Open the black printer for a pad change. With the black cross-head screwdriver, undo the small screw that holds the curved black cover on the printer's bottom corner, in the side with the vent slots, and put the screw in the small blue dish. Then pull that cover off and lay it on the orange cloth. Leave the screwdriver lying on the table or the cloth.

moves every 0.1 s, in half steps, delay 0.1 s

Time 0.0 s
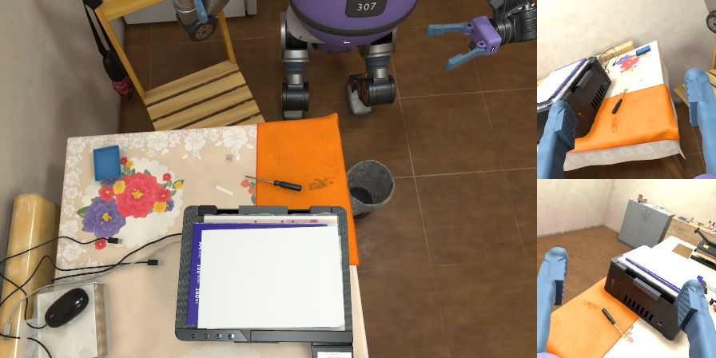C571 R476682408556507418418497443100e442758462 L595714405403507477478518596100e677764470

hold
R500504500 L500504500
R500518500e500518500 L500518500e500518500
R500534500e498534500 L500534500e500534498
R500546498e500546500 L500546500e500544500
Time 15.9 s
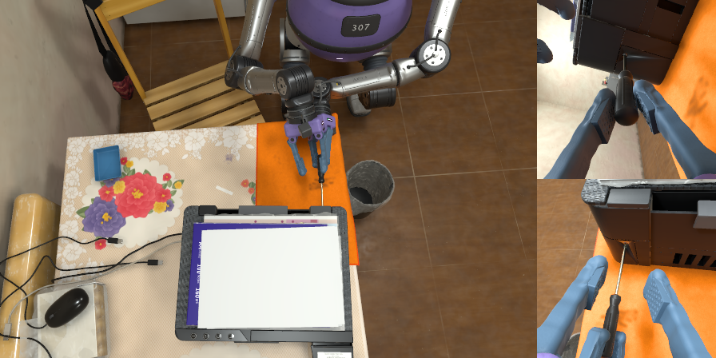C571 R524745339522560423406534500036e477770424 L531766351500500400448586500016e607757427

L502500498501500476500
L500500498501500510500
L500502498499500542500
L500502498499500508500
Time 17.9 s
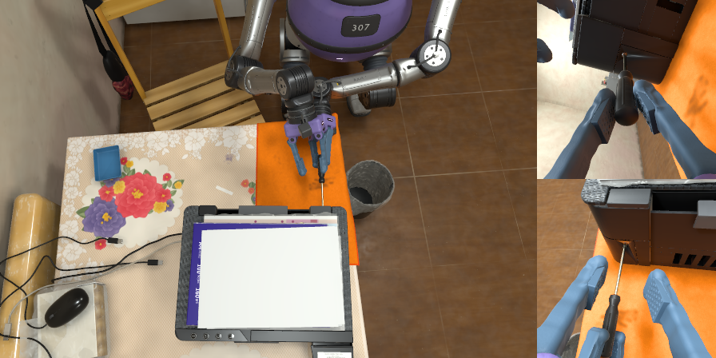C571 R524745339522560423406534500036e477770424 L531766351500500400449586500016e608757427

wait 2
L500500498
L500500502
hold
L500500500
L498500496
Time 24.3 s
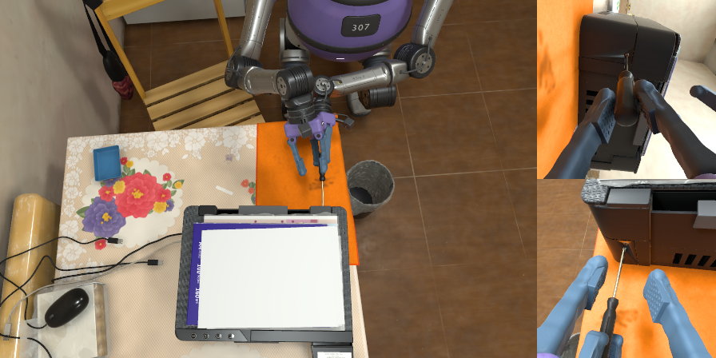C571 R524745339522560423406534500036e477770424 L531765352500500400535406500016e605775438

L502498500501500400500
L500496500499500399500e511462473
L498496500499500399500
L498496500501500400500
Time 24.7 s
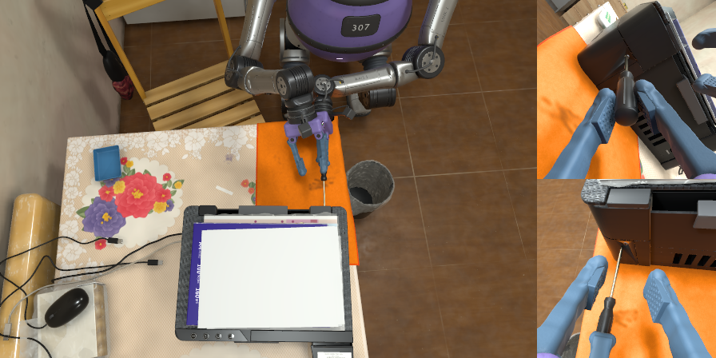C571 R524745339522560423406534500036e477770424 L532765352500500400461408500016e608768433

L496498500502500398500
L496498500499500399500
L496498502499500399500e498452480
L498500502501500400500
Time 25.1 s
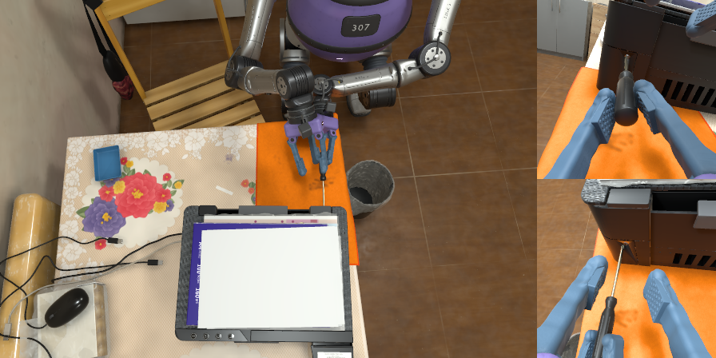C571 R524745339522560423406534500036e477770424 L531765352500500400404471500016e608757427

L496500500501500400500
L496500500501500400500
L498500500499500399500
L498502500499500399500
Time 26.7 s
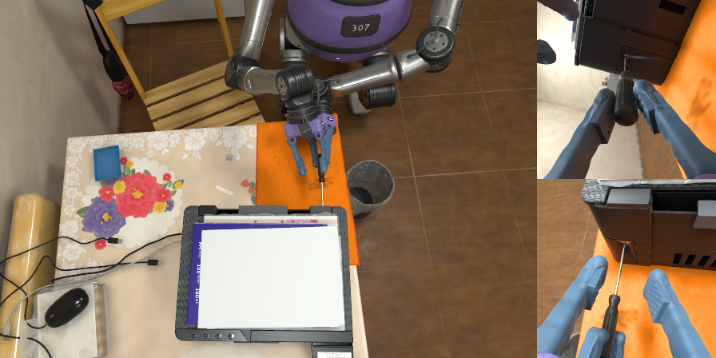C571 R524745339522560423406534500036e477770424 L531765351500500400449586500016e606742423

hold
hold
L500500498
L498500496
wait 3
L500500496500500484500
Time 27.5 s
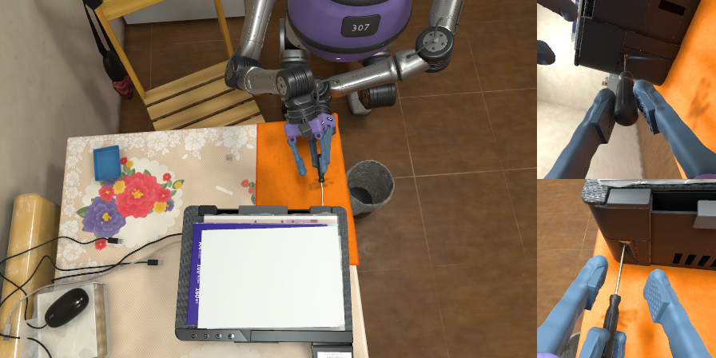C571 R524745339522560423406534500036e477770424 L530765351500500400448586500016e605742424

L500500496501500476500
L500500496501500510500e498496500
L500500496499500540500
L500500496499500508500
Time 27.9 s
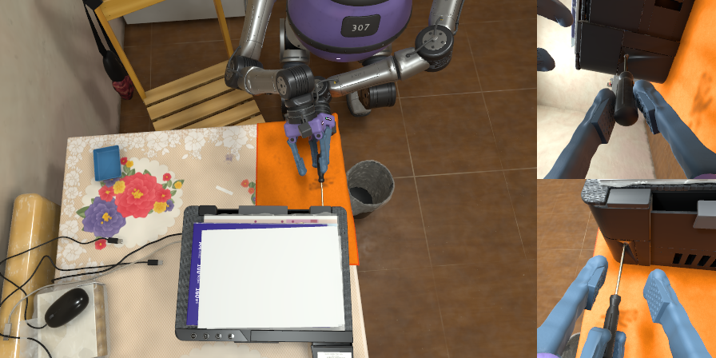C571 R524745339522560423406534500036e477770424 L530765351500500400452587500016e605741424

L500502496500500466500
L500500496501500488500
L500498496501500526500
L502498496500500520500
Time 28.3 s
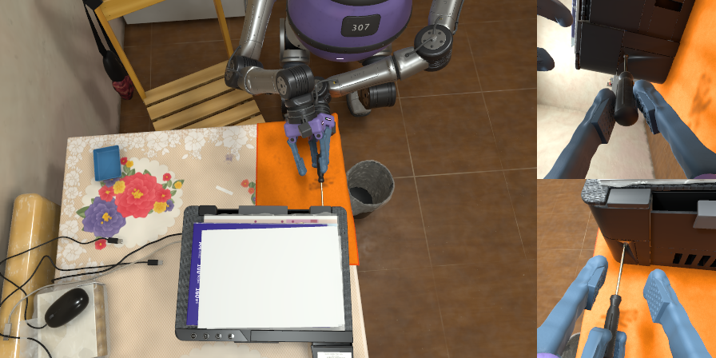C571 R524745339522560423406534500036e477770424 L530766351500500400453588500016e604741424

L503500494500500496500
L501500494499500490500
hold
hold
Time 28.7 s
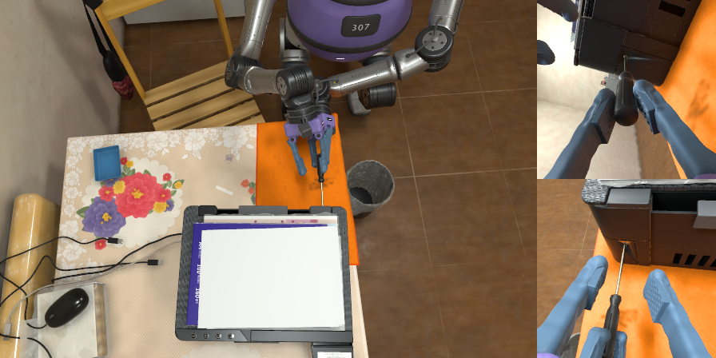C571 R524745339522560423406534500036e477770424 L530765351500500400448585500016e605741424

hold
L502500496500500484500
L500500496501500476500
L500498496501500510500
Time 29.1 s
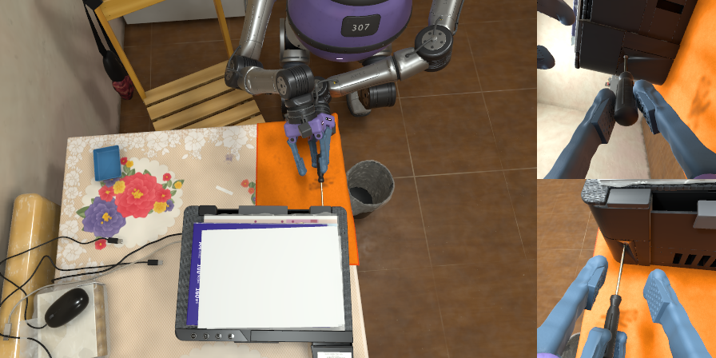C571 R524745339522560423406534500036e477770424 L530766351500500400455589500016e604741424

L500498496499500540500
L500500496499500508500
L500502496500500466500
L500500496501500488500
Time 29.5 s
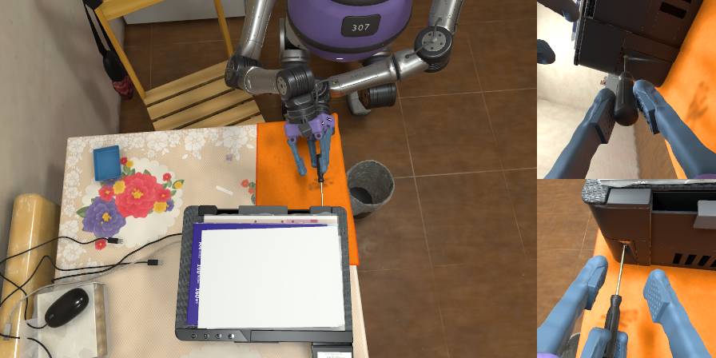C571 R524745339522560423406534500036e477770424 L530766351500500400450586500016e604742424

L502500496501500526500
L502500496500500520500
L500500496500500496500
L500498498499500490500
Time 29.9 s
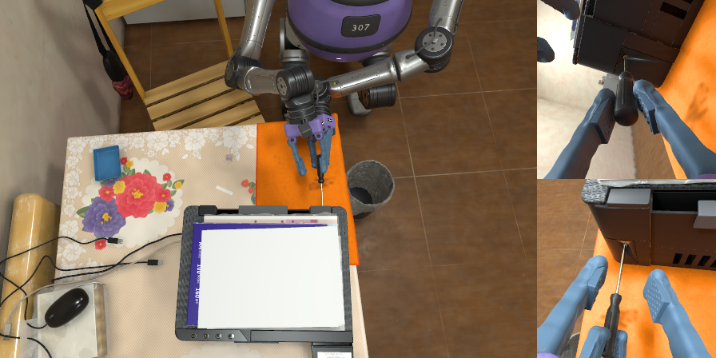C571 R524745339522560423406534500036e477770424 L530766350500500400445584500016e605742424

hold
L500500498500500498500
hold
hold
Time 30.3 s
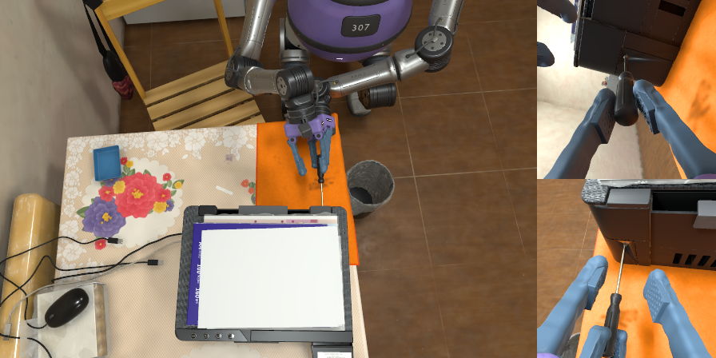C571 R524745339522560423406534500036e477770424 L530765350500500400449586500016e605742424

L502500498
L506500497499500508500
L507500495499500548500
L505500494500498589500
L502502496500498609500
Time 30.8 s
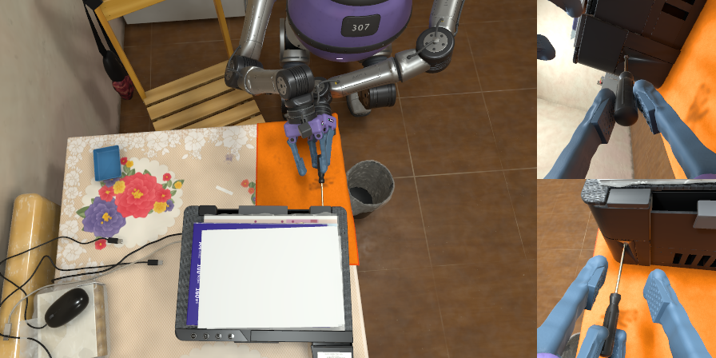C571 R524745339522560423406534500036e477770424 L531765350499500400436577500016e606743424

L502502496499500615500e507544509
L502500496499500615500
L502500496501500615500
L502502496501500615500
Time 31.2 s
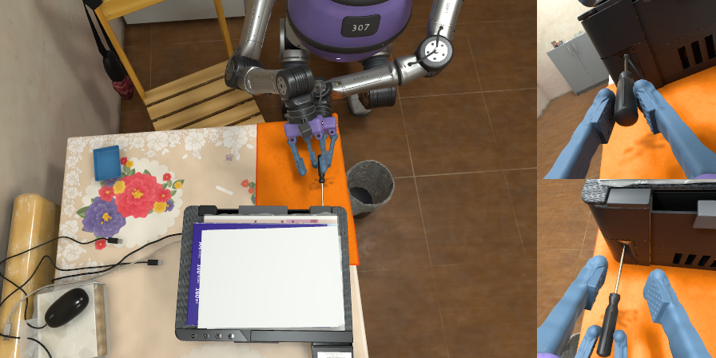C571 R524745339522560423406534500036e477770424 L531765350500500400400506500016e608753426

L502502496499498615500
L502500496499498615500
L502500496501500615500e494538521
L502502496501500615500
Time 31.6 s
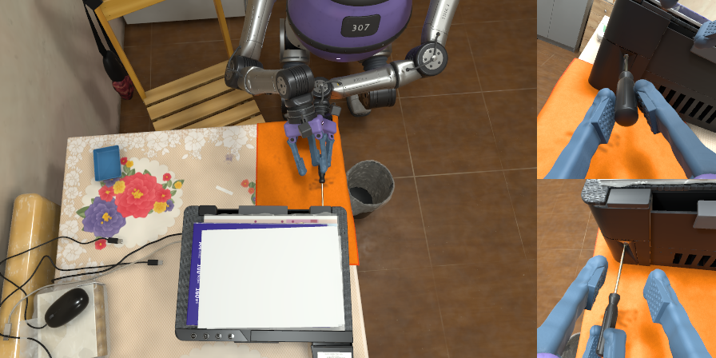C571 R524745339522560423406534500036e477770424 L531765350500500400429430500016e607764430

L502502496499500615500
L500502496499500615500
L500500498499500615500e485530524
L500500498501500613500
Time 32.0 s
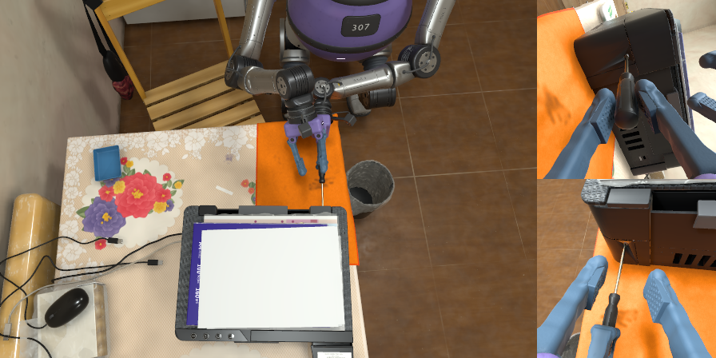C571 R524745339522560423406534500036e477770424 L531766350500500400517402500017e604774437

L500500500500500605500
L500500500498500566500
L500500500499500524500
hold
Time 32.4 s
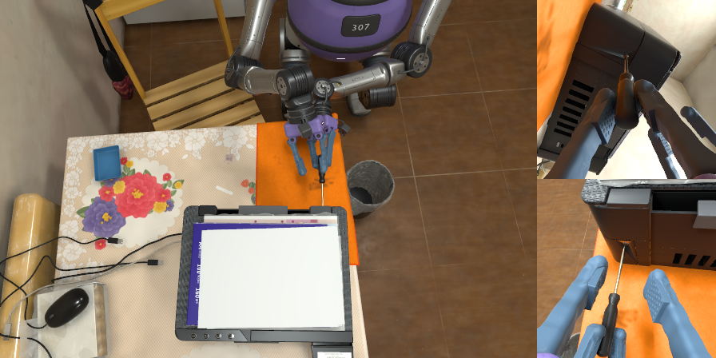C571 R524745339522560423406534500036e477770424 L531766350500500400569428500016e602777441

hold
hold
L500500502501500478500
L499500506501500456500
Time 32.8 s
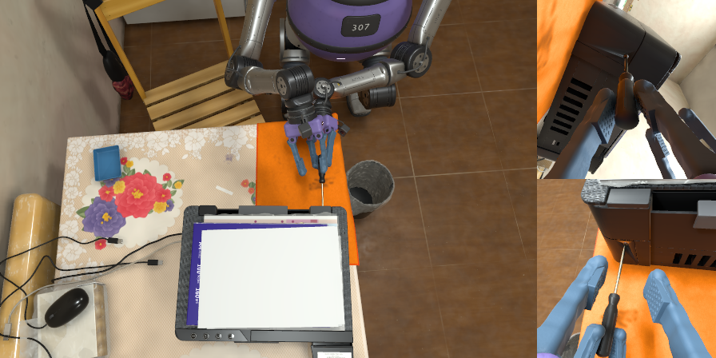C571 R524745339522560423406534500036e477770424 L531766350500500400565424500016e602777440

L499500508501500460500
L501500508500500466500
L501500506500500444500e514484481
L502498502500500415500
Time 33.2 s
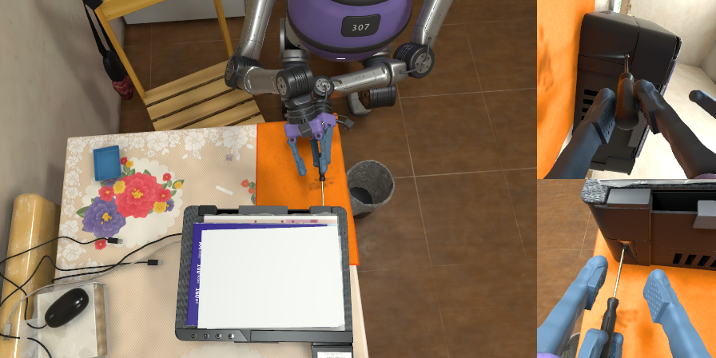C571 R524745339522560423406534500036e477770424 L531766352500500400534406500016e605775438

L502498498499500401500
L500498498499500399500
L498500500501500400500
L500500500501500400500e509460475
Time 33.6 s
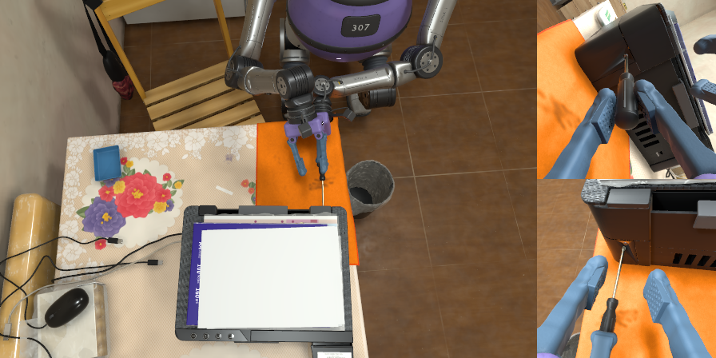C571 R524745339522560423406534500036e477770424 L531765352500500400461408500016e607769433

L500500500499500399500
L500500500499500399500
L498500500502500398500
L498498500501500400500
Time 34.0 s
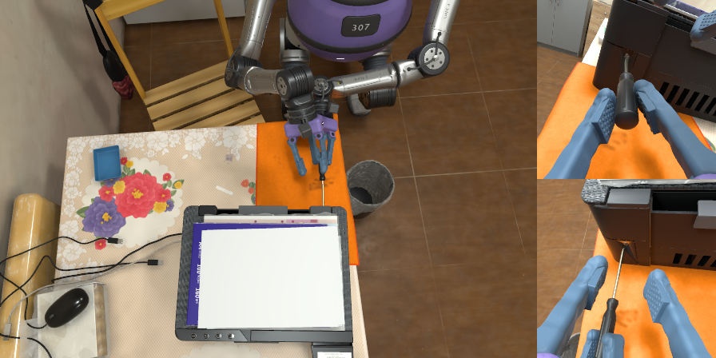C571 R524745339522560423406534500036e477770424 L531765352500500400407462500016e608760428

L498500500501500400500e498452482
L498500500500500397500
L498500500499500399500
L500500500501500400500
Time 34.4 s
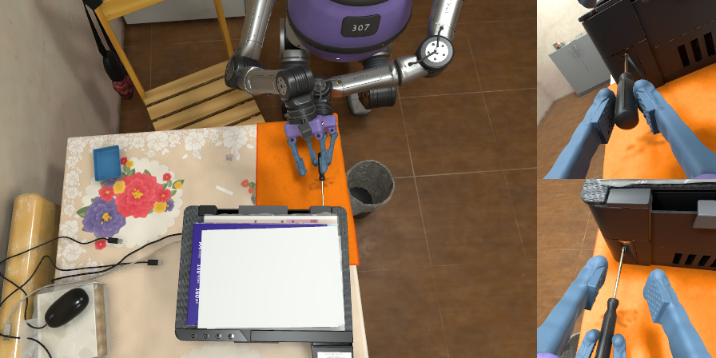C571 R524745339522560423406534500036e477770424 L531765352500499400407538500016e607750425

L500500500501500400500
L498500500501500407500
L498500496501500442500
L501500494
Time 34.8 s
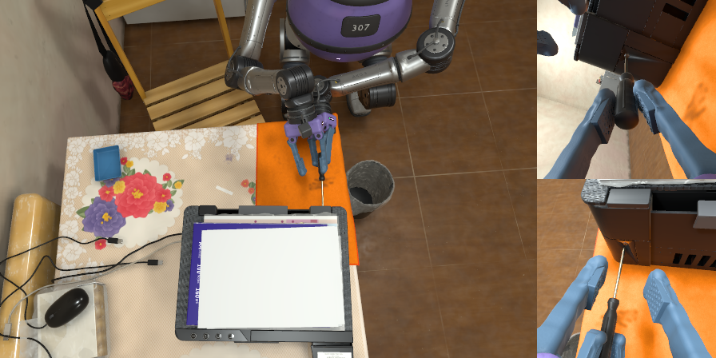C571 R524745339522560423406534500036e477770424 L531765351500500400447585500016e606742423

L501502494
L501502494500500500500
hold
hold
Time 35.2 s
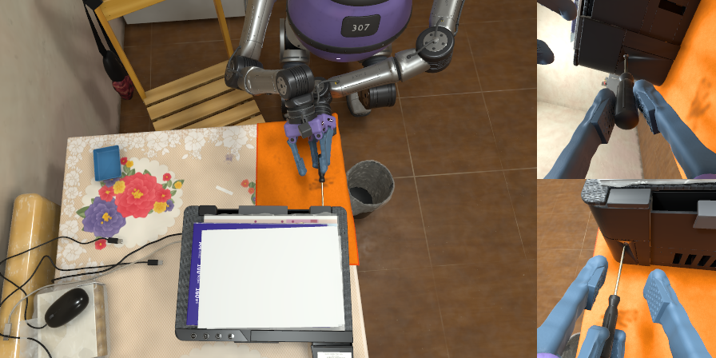C571 R524745339522560423406534500036e477770424 L531766350500500400449586500016e605742424

hold
L502500496501500508500
L502498496501500546500
L502500496500500589500e507536505
L502500496500498609500
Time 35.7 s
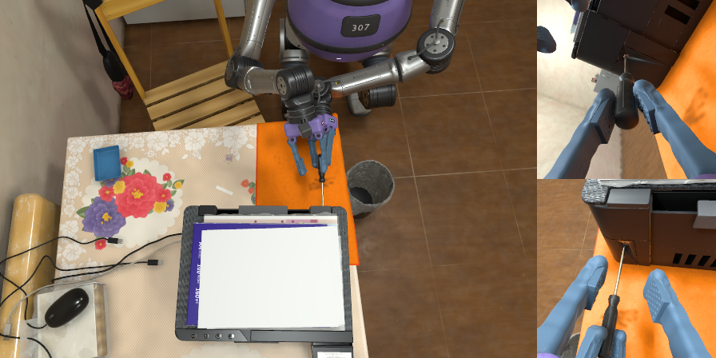C571 R524745339522560423406534500036e477770424 L531765350499500400430571501016e606744424

L502500496499498613500
L502500496499500613500
L502500496499500613500
L502500496499500613500e500542514
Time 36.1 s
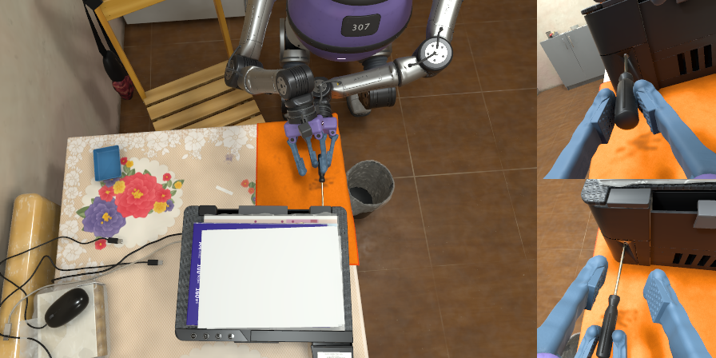C571 R524745339522560423406534500036e477770424 L531765350499500400400495501016e608754426

L502502496499498613500
L502500496501498611500
L502500496501500613500
L502502496499500613500
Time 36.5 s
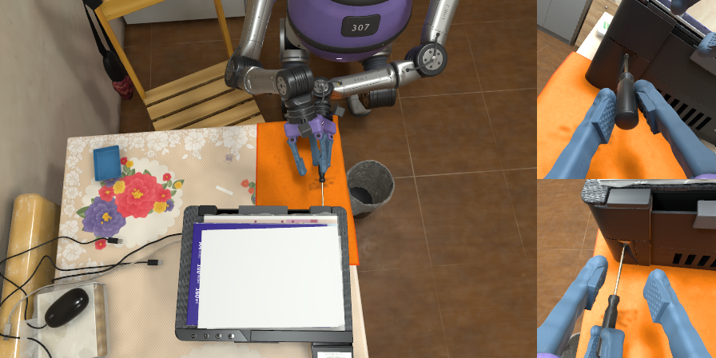C571 R524745339522560423406534500036e477770424 L531765350500500400438422500016e607764430

L500502496499500611500e489534523
L500500498501500613500
L500500498501500613500
L500500498501500613500
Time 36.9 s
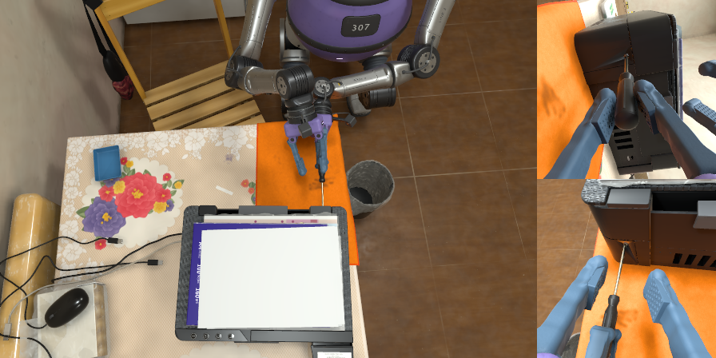C571 R524745339522560423406534500036e477770424 L531766350499500400518402500016e605772436

L500500498500500603500e483522522
L500500498501500563500
L500500498499500522500
hold
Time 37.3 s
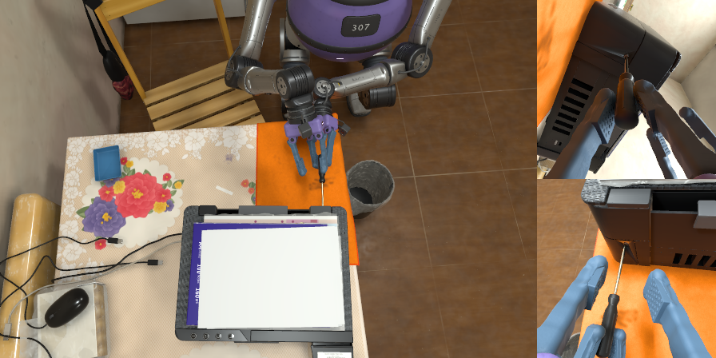C571 R524745339522560423406534500036e477770424 L531766350499500400570428500016e603777440

hold
L500500502501500476500
L500500504501500454500
L499500506501500460500
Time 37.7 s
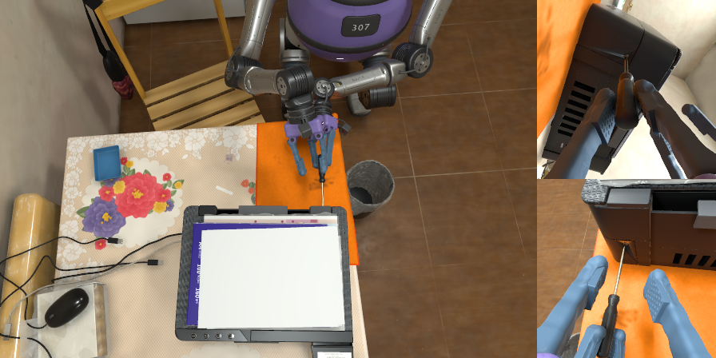C571 R524745339522560423406534500036e477770424 L531766350500500400561421500016e603777440

L501498506500500468500
L504498504500500446500
L504500500500500415500
L502500500499500401500e515468472
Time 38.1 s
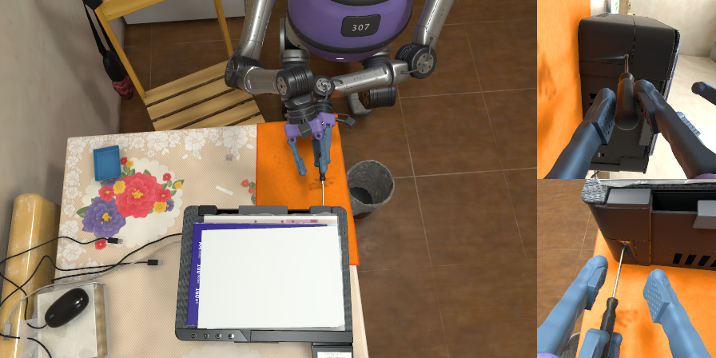C571 R524745339522560423406534500036e477770424 L532766351500500400517401500016e606774437

L500498500499500399500
L500498500499500399500
L500500500501500400500
L498498500501500400500e505458476
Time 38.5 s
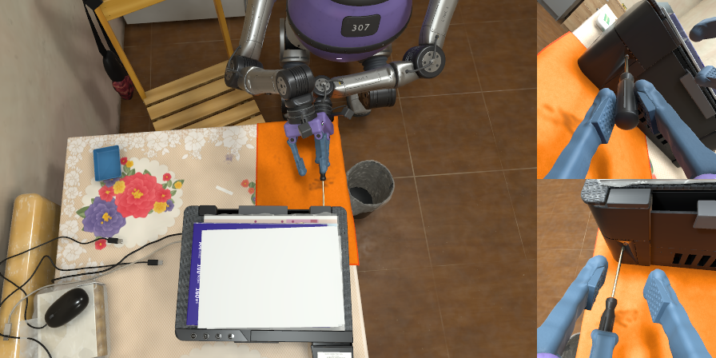C571 R524745339522560423406534500036e477770424 L532765352500500400444417500016e608767431

L498498500499500399500
L498500500500500397500
L498500500501500400500
L498498500501500400500
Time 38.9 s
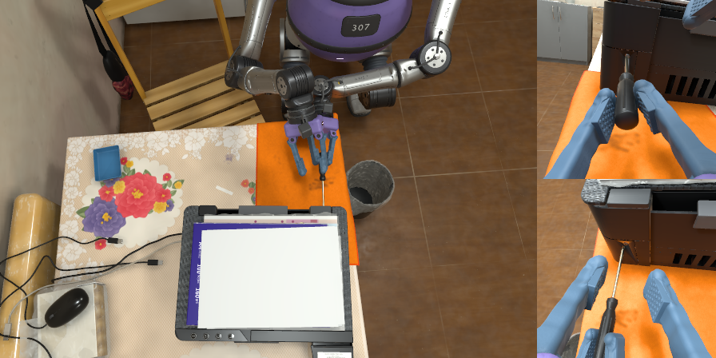C571 R524745339522560423406534500036e477770424 L531765352500500400404471500016e609760428

L498500500499500399500e494450483
L498500500499500399500
L498500500501500400500
L498500500501500400500
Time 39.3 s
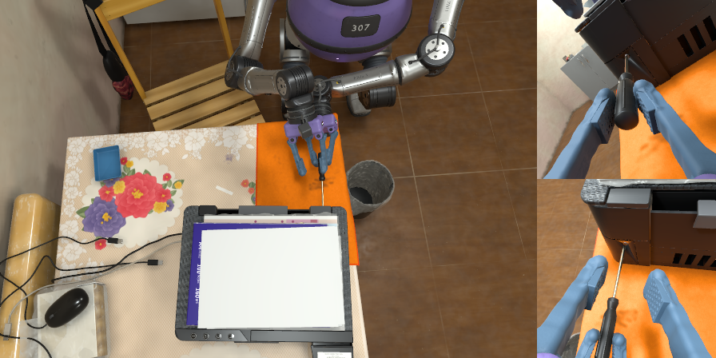C571 R524745339522560423406534500036e477770424 L531765351500499400411546500016e608749425

L498500500501500405500
L498500498501500442500
L499500494500500480500
L501502492
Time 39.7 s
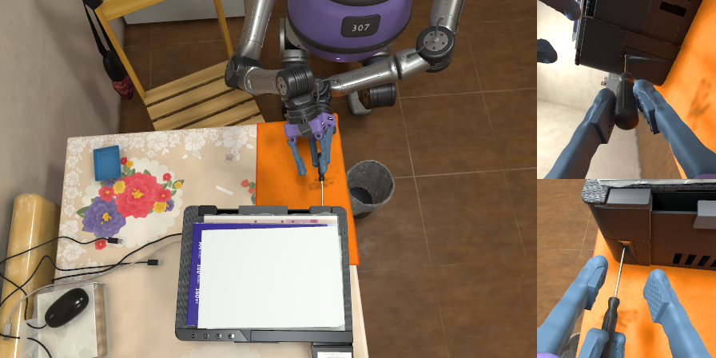C571 R524745339522560423406534500036e477770424 L531765351500500400448585500016e605741423

L501500494
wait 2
L500500500
L502500500
hold
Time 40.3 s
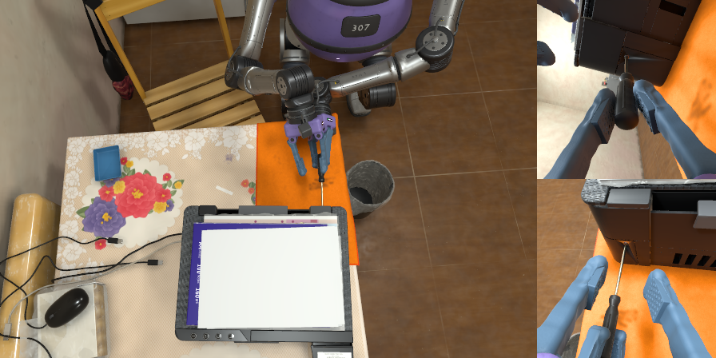C571 R524745339522560423406534500036e477770424 L530765350499500400449586500016e605741424

hold
L498500498
L498500496
hold
